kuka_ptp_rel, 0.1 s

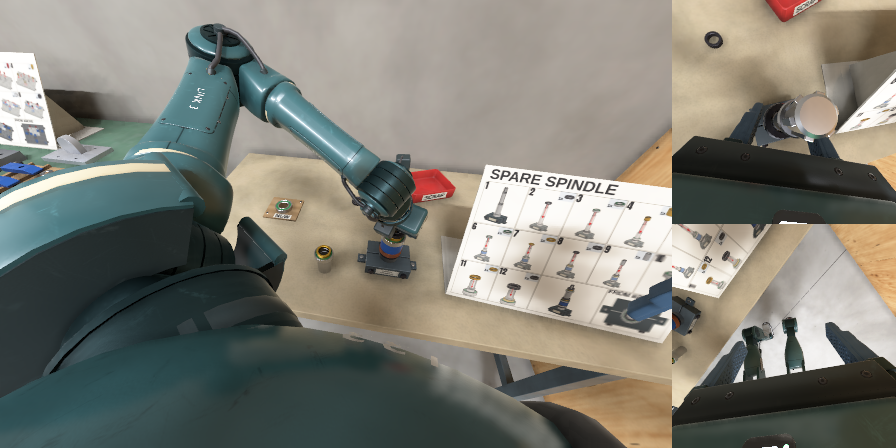R joints 110 44 -89 113 -70 98 -109, 387 -155 275, 0 0 -100, 0 -100 0, 110. L joints 114 52 -125 136 -127 73 103, 423 212 143, 55 11 -83, 19 -98 0, 58. Torso joints 336. Base. Head 46 46. Camera 85 58 505, 48 50 -72, 72 -69 0

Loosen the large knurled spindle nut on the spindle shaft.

R: PTP_REL {A1 0.00, A2 0.06, A3 0.01, A4 -0.02, A5 0.01, A6 0.01, A7 -0.07}
L: PTP_REL {A1 2.09, A2 3.58, A3 -2.30, A4 -0.54, A5 1.98, A6 -6.76, A7 -12.42}
